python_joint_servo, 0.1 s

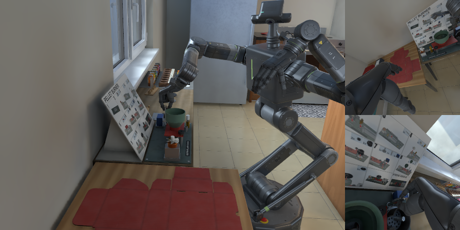R joints 109 0 -108 71 74 -95 120, 586 -7 121, 1 -1 -100, 64 -77 2, 0, tips 15 36 124, 16 58 125, 7 45 63, -10 42 56, -22 42 51. L joints -39 84 97 121 96 -101 26, 328 429 333, 0 0 -100, -100 0 0, 96, tips 15 12 123, 21 -106 124, 4 -106 125, -13 -107 122, -28 -104 102. Torso joints 200. Base. Camera 962 1341 630, -27 -89 -36, -96 28 2
right.servo_j([1.898, -0.006, -1.891, 1.231, 1.283, -1.663, 2.094])
right.gripper.move(0.000)
right.move_thumb(0.015, 0.036, 0.124)
right.move_index(0.016, 0.058, 0.125)
right.move_middle(0.007, 0.045, 0.063)
right.move_ring(-0.010, 0.042, 0.056)
right.move_little(-0.022, 0.042, 0.051)
left.servo_j([-0.686, 1.470, 1.687, 2.108, 1.675, -1.763, 0.445])
left.gripper.move(0.096)
left.move_thumb(0.015, 0.012, 0.123)
left.move_index(0.021, -0.106, 0.124)
left.move_middle(0.004, -0.106, 0.125)
left.move_ring(-0.013, -0.107, 0.122)
left.move_little(-0.028, -0.104, 0.102)
torso.move(0.200)
base.move(0.000, 0.000, 0.000)

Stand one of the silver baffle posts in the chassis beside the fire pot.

right.servo_j([1.891, -0.009, -1.894, 1.229, 1.278, -1.659, 2.097])
right.move_thumb(0.016, 0.047, 0.121)
right.move_index(0.018, 0.049, 0.121)
right.move_ring(-0.011, 0.042, 0.056)
right.move_little(-0.021, 0.041, 0.051)
